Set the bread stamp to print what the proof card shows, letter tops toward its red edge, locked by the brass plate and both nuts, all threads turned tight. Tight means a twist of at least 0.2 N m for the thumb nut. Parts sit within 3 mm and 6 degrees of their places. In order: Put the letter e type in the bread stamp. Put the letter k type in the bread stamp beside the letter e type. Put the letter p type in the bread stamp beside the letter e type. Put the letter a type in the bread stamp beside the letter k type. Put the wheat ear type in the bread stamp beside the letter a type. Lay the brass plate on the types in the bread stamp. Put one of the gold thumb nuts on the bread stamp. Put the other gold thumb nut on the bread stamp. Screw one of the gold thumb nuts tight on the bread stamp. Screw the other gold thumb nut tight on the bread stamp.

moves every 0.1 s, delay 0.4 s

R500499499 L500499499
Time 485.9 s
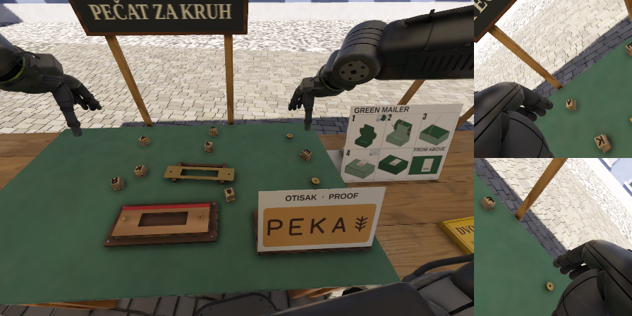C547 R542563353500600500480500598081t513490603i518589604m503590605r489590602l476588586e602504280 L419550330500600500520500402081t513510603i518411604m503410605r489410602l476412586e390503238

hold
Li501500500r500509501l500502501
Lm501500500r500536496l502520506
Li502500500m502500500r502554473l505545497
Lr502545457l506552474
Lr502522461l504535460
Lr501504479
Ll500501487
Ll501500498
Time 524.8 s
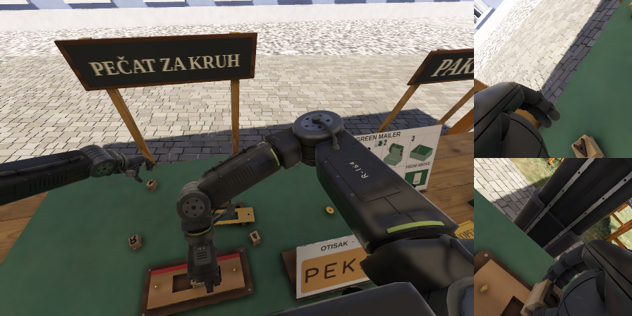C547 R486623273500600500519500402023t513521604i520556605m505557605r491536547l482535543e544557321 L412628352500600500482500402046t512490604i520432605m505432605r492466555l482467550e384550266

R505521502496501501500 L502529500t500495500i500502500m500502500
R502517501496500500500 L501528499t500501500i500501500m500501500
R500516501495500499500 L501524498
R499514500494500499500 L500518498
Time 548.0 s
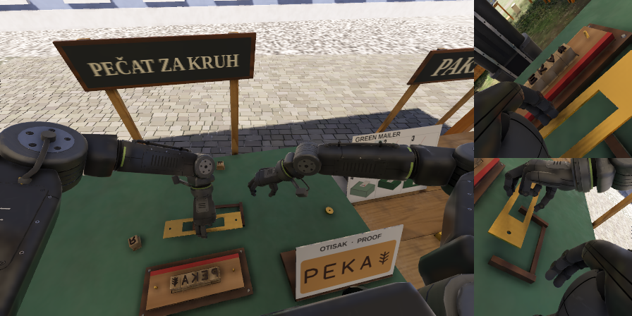C547 R521623328500600500401500517040t513513604i520566605m505566605r492534556l482533550e608556296 L471634305500600500487500599050t513492604i520430606m505430605r492465548l482465543e421548296

L460484457499498500500e452494459
L465486462499498500500
L471488468
L477490475
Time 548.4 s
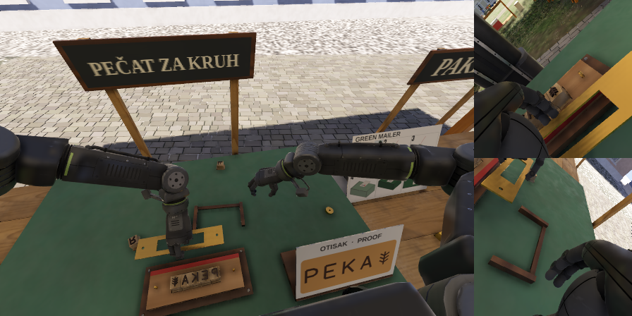C547 R521622328500600500401500517040t513513604i520566605m505566605r492534556l482533550e608556296 L457629290500600501484499599050t513492604i520430606m505430605r491464547l482465542e405540287

L483492481
L489494488
L494497493
hold
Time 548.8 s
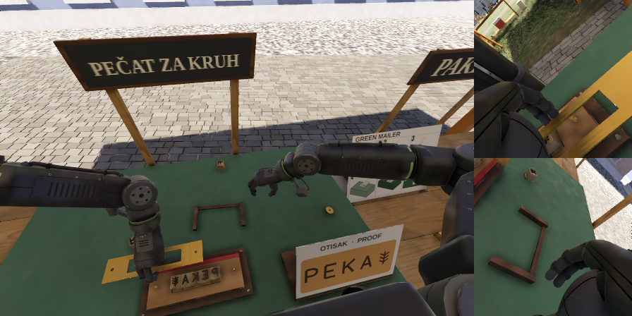C547 R521622329500600500401500517040t513513604i520566605m505566605r492534556l482533550e609556296 L446625278501600501482499598050t513492604i520430606m505430605r491464547l482465542e391538274

hold
hold
B500499500
B498491500
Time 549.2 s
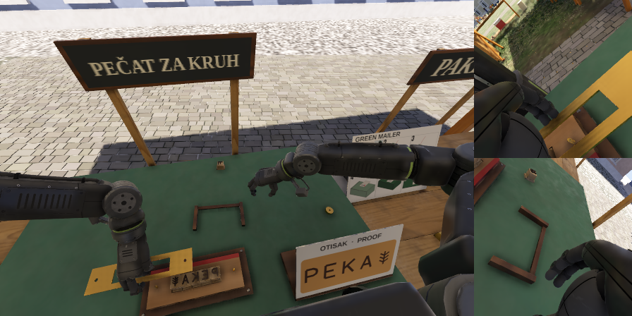C547 R521622329500600500401500517040t513513604i520566605m505566605r492534556l482533550e609556297 L441623273501600500481500598050t513492604i520430606m505430605r491464547l482465542e386537268

B495478501
B492463502
B490452502
B489446501
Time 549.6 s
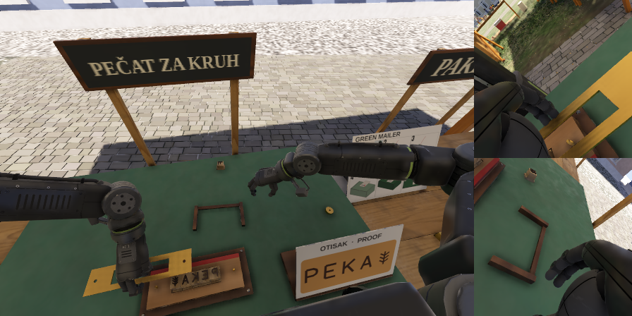C547 R521623329500600500401500517040t513513604i520566605m505566605r492534556l482533550e609556296 L441623273500600500482500598050t513492604i520430606m505430605r491464547l482465542e386537267

Lt499489500i500505500 B489449501
B491458501
B494472501
hold
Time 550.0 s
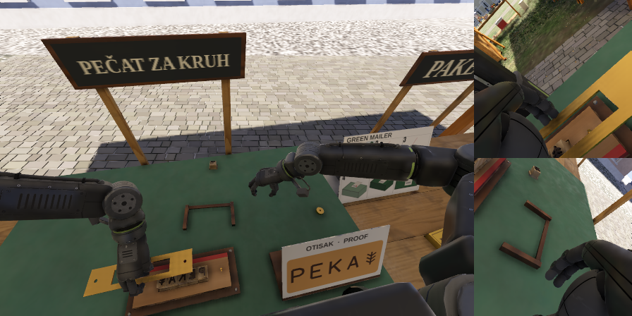C547 R523622329501600500401501517040t513513604i520566605m505566605r492534556l482533550e611556296 L442623273501600500482500598050t513492604i520430606m505430605r491464547l482465542e388537268

hold
hold
Lt501489499m499505500
hold
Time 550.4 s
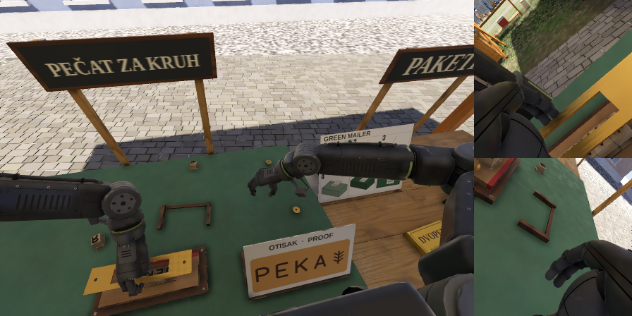C547 R520623329500600500401500517040t513513604i520566605m505566605r492534556l482533550e606556297 L439622273500600500482500598050t512492605i520430606m505430605r491464547l482465542e383537267

hold
hold
hold
hold
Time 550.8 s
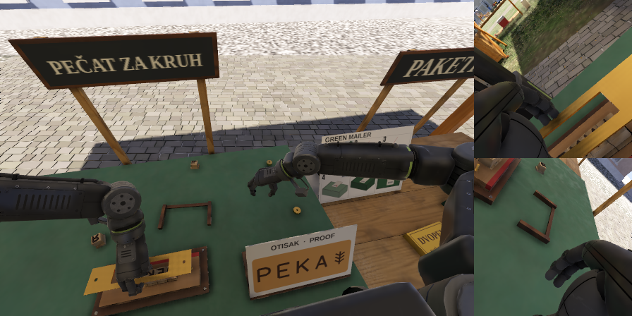C547 R522622329501600500401501517040t513513604i520566605m505566605r492534556l482533550e610556297 L441623273501600500482500598050t512492605i520430606m505430605r491464547l482465542e387537267

hold
hold
hold
L501504499
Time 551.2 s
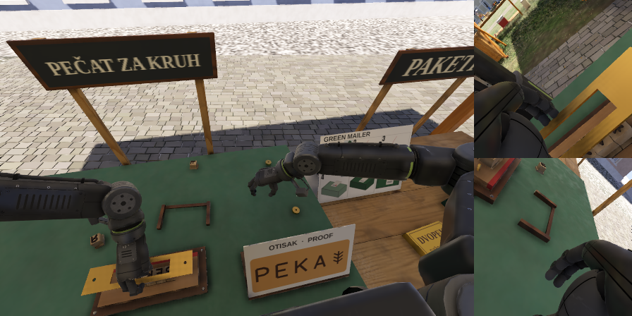C547 R521623329500600500401500517040t513513604i520566605m505566605r492534556l482533550e608556297 L441623273500600500482500598050t512492605i520429606m505429606r491464547l482465542e386537268

L501509498501500499500
L501515498501500498500
L500518498e499515502
L500520498t502489499i500506499m500506499e498521501
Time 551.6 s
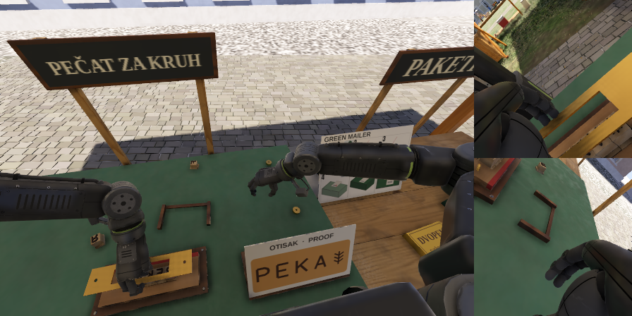C547 R521623329500600500401500517040t513513604i520566605m505566605r492534556l482533550e608556296 L441623273500600500482500598050t512492605i520429606m505429606r491464547l482465542e386537268

L500520498500500499500
L500517498
L500513499
L500510499
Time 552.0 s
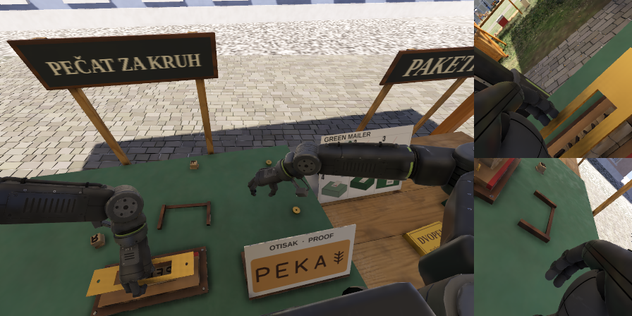C547 R521622329500600500401500517040t513513604i520566605m505566605r492534556l482533550e609556296 L441627272502600500482500598050t512492605i520429606m505429606r491464547l482465542e386540268

L501508499e499510500
L501507499e499513499
L500506499e497512497
L500506499
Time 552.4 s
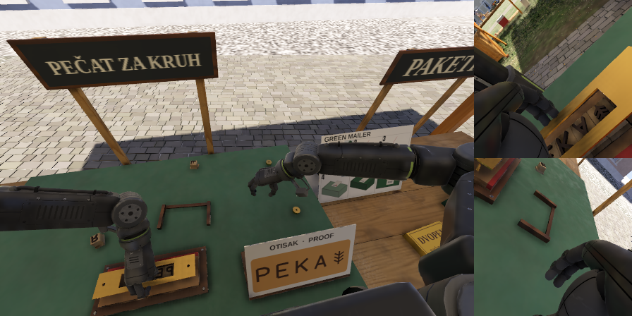C547 R521622329500600500401500517040t513513604i520566605m505566605r492534556l482533550e609556296 L441633272503600500481500598050t513492605i520430605m505430606r491464547l482465542e386546269

L500505499
L500505499
L500505499
L500506499
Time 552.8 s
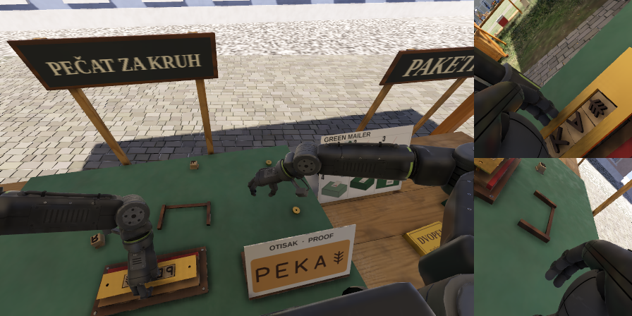C547 R521623329500600500401500517040t513513604i520566605m505566605r492534556l482533550e608556296 L441636272502600500482500598050t513492605i520430605m505430606r491464547l482465542e386550269

L500507499t500492499i499504500m500504499
Lt500497500i500501500m500501500
L500502499501501500500t500501500i500499500m500499500
Lt500501500i500498500m500498500
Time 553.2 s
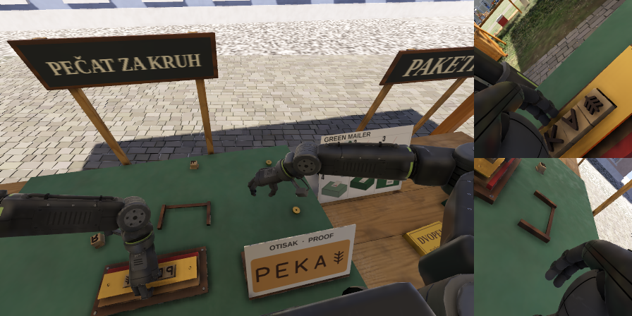C547 R521623329500600500401500517040t513513604i520566605m505566605r492534556l482533550e608556297 L441638272503600500482500598050t513492605i520430605m505430606r491464547l482465542e386551269

L500501499500500500500t500501500i500498500m500497500
L500501499500499500500t500502500i500497500m500496500
Lt500505500i500493500m500493500r500501501l500500501
Lt500506500i500493500m500493500r500502503l500501503
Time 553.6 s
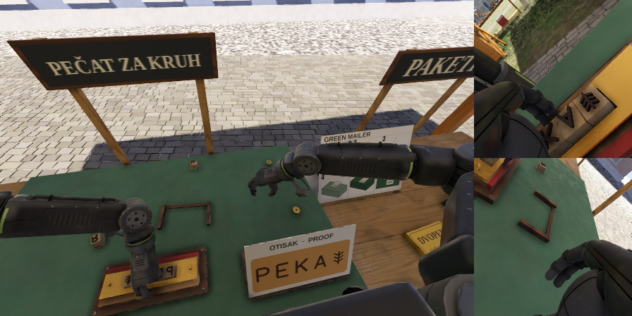C547 R521623329500600500401500517040t513513604i520566605m505566605r492534556l482533550e608556297 L441640272503600500482500598052t513493605i520429605m505430605r491464547l482465542e386552269

Lt500507500i500494500m500493500r500500504l500502505
Lt499505500r500501503l500501503
L500500499t499502500i500501500r500500505
R501500503500501500500 L500497499t500499500m500499501r500501505l501500504
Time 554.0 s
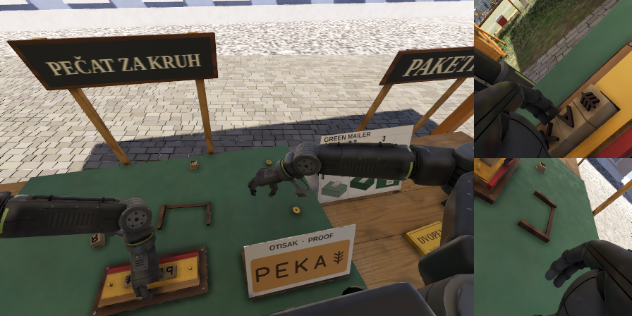C547 R521623329500600500401500517040t513513604i520566605m505566605r492534556l482533550e608556297 L441640272503600500482500598056t513494605i520426605m505427605r491464547l482465542e386552269

R503501510500503500500 L500492498t500493501i500504501m500503501r500500503l501501503
R506503520500508500500 L500484499t500488501i499505501m500507500r500500499l501500500
R509505531500514500500 L500476499t500489500
R511506541500522500500 L499473500500495500500t500503499i500499499m500498499r500500501l500500501
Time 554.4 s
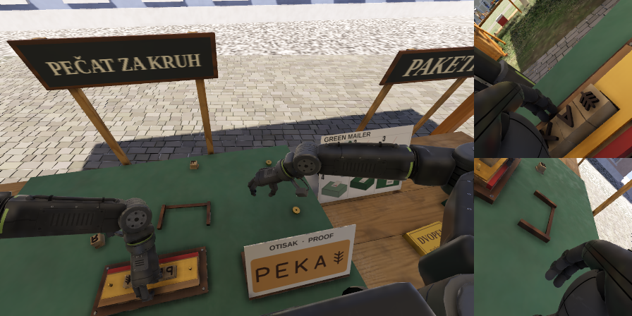C547 R521623329500600500401500517040t513513604i520566605m505566605r492534556l482533550e608556296 L441640272503600500481500598067t513501605i520421605m505422605r491466551l481467546e386552269

R513507549501529500500 L497476502500487500500m500496500e490486484
R514508554501536500500 L496481505500477500500
R515508555501541500500 L494487507500469501500
R515508556501544500500 L493492509499462501500e480508463
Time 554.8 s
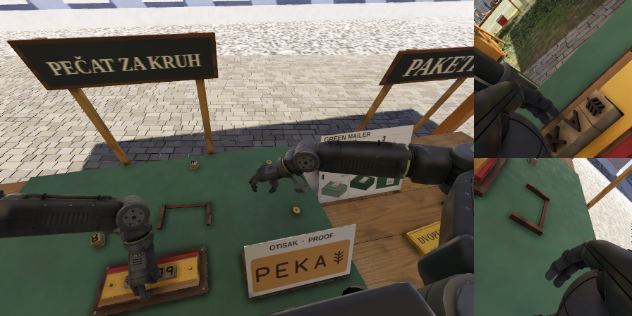C547 R523624334500600500403500524040t513513604i520566605m505566605r492534556l482533550e608556297 L441636272503600501482500598053t513491605i519426606m505427605r491466553l482467548e385550268

R515508556501544500500e482510515 L492494510499457500500e480515456
R515508555502543500500e478509518 L490496511500454500500e480516452
R515507553502539500500 L489495512500452500500
R514507550502533500500 L489496512500451500500
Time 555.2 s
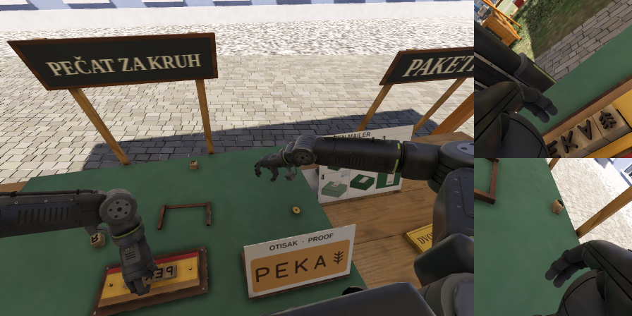C547 R527627351500600499418501557040t513513604i520566605m505566605r492534556l482533550e605558300 L440629274502600501461500592063t513498604i520423605m505423605r491466555l482467550e381547261

R512506545502526500500 L490495513500450500500
R510505537501519499500 L490495513500450500500
R508503528501513499500 L489495514500451500500
R506502519 L489494513499453500500
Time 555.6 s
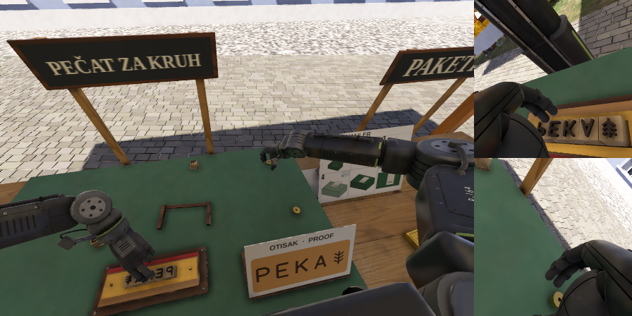C547 R532629370500600499454501589040t513513604i520566605m505566605r492534556l482533550e599561305 L437627278501600501421500562063t513498604i520423605m505423605r491466555l482467550e375551246

R504501509501504500500 L489494513500456500500
L491493512500461500500
R501499500 L492493512500467500500
L493493510500474499500
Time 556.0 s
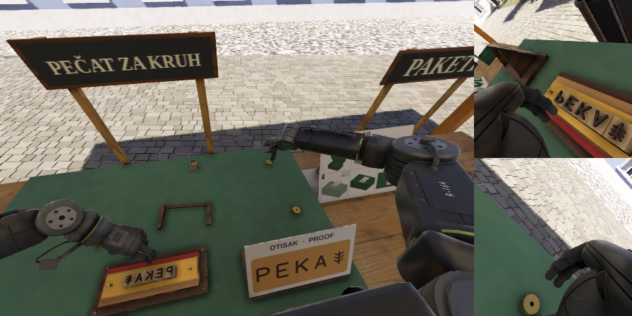C547 R536631383500600499478501598040t513513604i520566605m505566605r492534556l482533550e592563310 L433625282500600501400500509063t513498604i520423605m505423605r491466555l482467550e372552231

L494494509500481499500
L495496505500488500500
hold
hold
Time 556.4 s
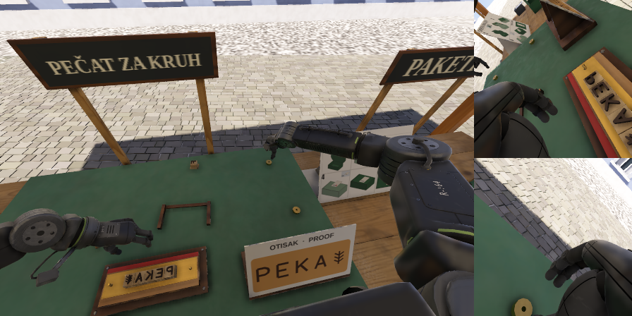C547 R536632386500600500481500598040t513513604i520566605m505566605r492534556l482533550e590564311 L430624287499600500407499462063t513498604i520423605m505423605r491466555l482467550e372553222

L501499499501499500500
hold
hold
hold
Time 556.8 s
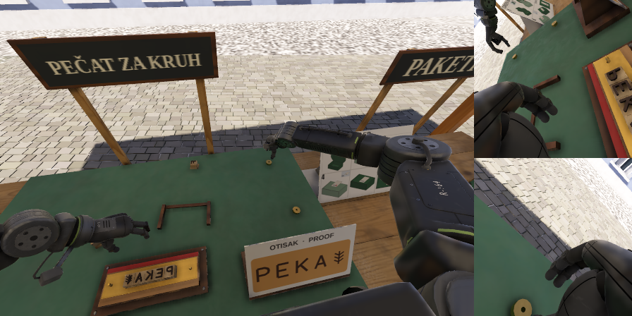C547 R536632386500600500481500598040t513513604i520566605m505566605r492534556l482533550e590564310 L428622289500600499416500447063t513498604i520423605m505423605r491466555l482467550e372553219

L500500499
hold
R501500500
hold
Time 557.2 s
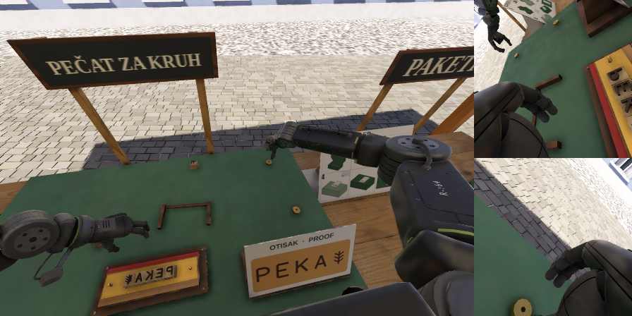C547 R536632386500600500481500598040t513513604i520566605m505566605r492534556l482533550e590564310 L428622289500600500416500446063t513498604i520423605m505423605r491466555l482467550e372553218

hold
R501499499
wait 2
R501508498t500502500i500499500m500499500
R501518498t500508499i500496500m500496499r500500499l500500499
R501528498t500502500i500499500m500499500r500501500
R501531499t500508499i500496499m500496499r500500499
R500528499t500498500i501500500m500500501r500500501l500500501
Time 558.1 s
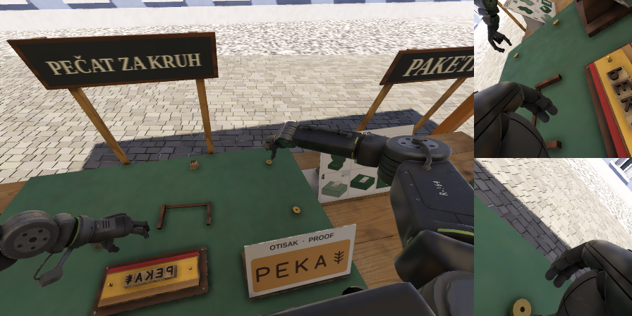C547 R537632386500600500481500598040t513513604i520566605m505566605r492534556l482533550e590564310 L428622289500600500416500446063t513498604i520423605m505423605r491466555l482467550e372553218

R500521499i500500501l500500501
R500515499t500496501i500501501
R500511499t500501501i500498500m500497500
R500507499t500504500i500493499m500494499
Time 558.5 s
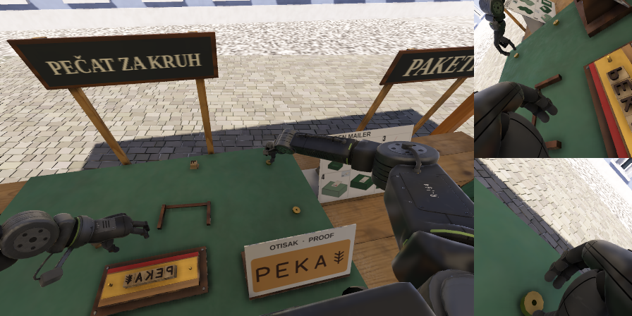C547 R537641386500600500481500598031t513519604i520562605m505563605r492534555l482533549e588568311 L428622290500600500416500446063t513498604i520423605m505423605r491466555l482467550e372553218

R501504499t500505500
Rt500505500i500495500m500494500
R501500499500501500500t500504500i500496500m500495500
Rt500504500i500496500m500498500e498498501
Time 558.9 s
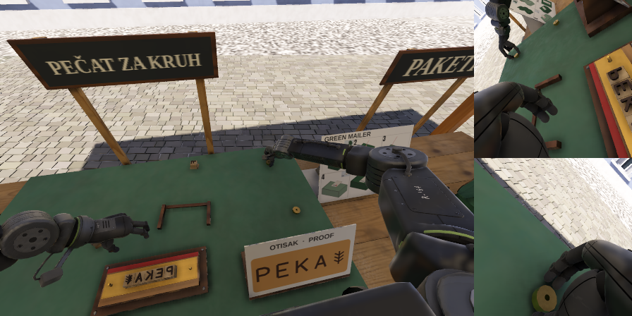C547 R537646386500600500481500598033t513517605i520562606m505562606r492534556l482533550e586571311 L428622289500600500416500446063t513498604i520423605m505423605r491466555l482467550e372553218

R500500499500500500500t500499500i500495500m500501500
Rt500505499i499499500m500497499r500500499l500500499
Rt501512497i499496499m500493498r500500498l500500498
Rt501515496i499496498r500500497l501500498
